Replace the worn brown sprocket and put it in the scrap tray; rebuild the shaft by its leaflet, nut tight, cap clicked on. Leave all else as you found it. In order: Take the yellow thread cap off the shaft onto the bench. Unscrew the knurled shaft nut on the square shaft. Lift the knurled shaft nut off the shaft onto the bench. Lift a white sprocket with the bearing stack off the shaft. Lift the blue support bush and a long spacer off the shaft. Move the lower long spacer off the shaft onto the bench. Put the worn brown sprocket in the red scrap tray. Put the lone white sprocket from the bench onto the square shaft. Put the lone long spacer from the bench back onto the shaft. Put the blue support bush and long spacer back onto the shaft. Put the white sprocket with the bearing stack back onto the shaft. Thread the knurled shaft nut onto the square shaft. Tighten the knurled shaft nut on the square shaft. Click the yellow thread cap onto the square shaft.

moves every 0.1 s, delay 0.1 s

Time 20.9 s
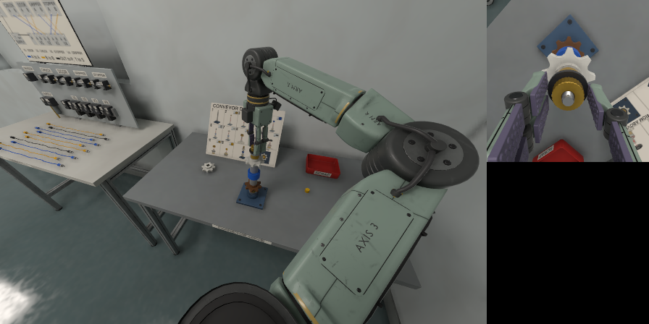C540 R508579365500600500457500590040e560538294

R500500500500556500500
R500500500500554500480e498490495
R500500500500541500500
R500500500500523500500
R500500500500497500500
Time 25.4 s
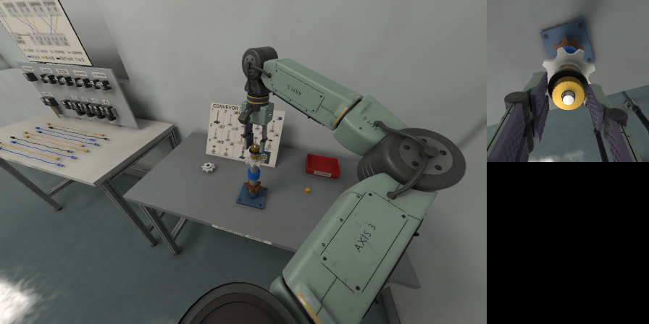C540 R508578365500600500577500436040e561542296

R500500500500557500500e499495497
R500500500500556501500e500500499
R500500500500556501500e501502500
R500500500500557500500e500499499
R500500500500557500500e500501501
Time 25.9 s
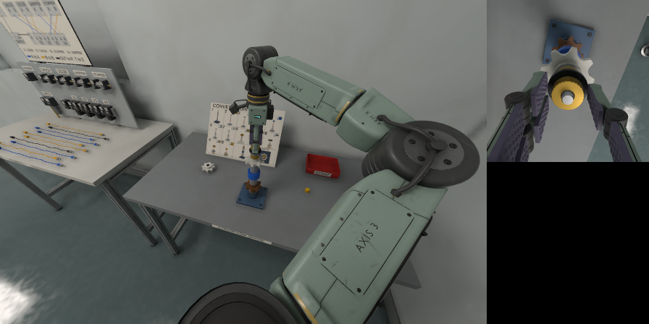C540 R508578365500600500481500402040e560538294

R500500500500555500500e500500500
R500500500500557500500e500501501
R500500500500557500500e500499499
R500500500500555500500e500501501
R500500500500556500500e500499500
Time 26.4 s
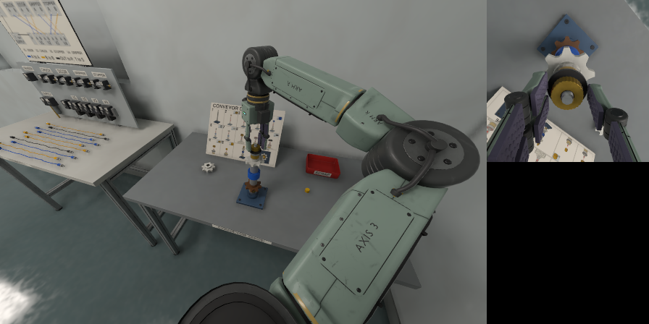C540 R508578366500600500406500466040e560538294

R500500500500557500500e500501501
R500500500500557500500e500499499
R500500500500556500500e500501500
R500500500500557500500e500498499
R500500500500556500500e500501501
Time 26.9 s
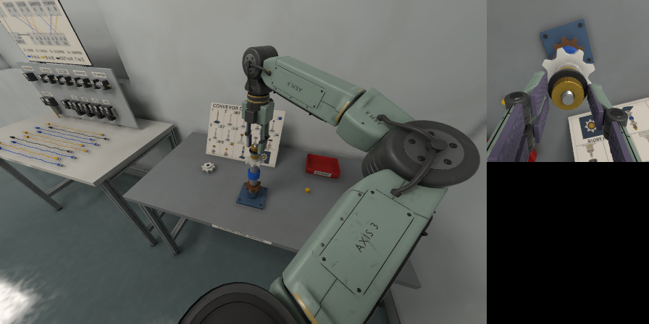C540 R508578365500600500423500564040e560538294

R500500500500557500500e500499499
R500500500500556500500e500501500
R500500500500557500500
R500500500500553500480e497489495
R500500500500542500500e499495498
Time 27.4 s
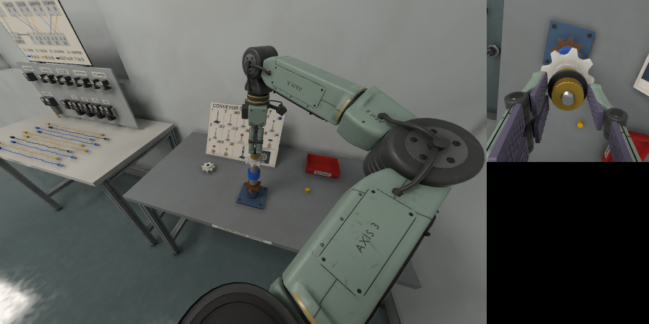C540 R508578365500600500517500599040e559537293

R500500500500524500500e502506502
R500500500500496500500
R500500499500473500500
R500500499500456500500
R500500499499447500500
